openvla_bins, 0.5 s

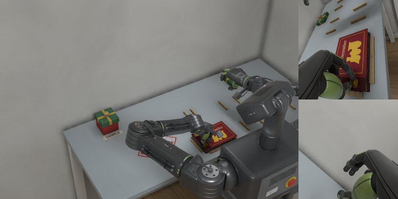R 370 -78 2047, -21 29 93, -52 -84 14, 40, tips 14 19 125, 24 75 125, 6 75 126, -10 40 66, -21 40 59. L 254 192 1953, 0 75 66, -49 57 -66, 0, tips 8 -43 121, 24 -55 123, 7 -45 69, -10 -41 62, -21 -41 56. Base. Camera 2250, 0 -77 -64

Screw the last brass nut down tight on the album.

128 128 128 128 128 128 107 128 128 128 128 128 128 128 128 128 128 128 128 128 128 128 128 128 128 128 128 128 15 123 142 130 133 114 132 128 128 128 128 128 128 128 128 128 128 128 128
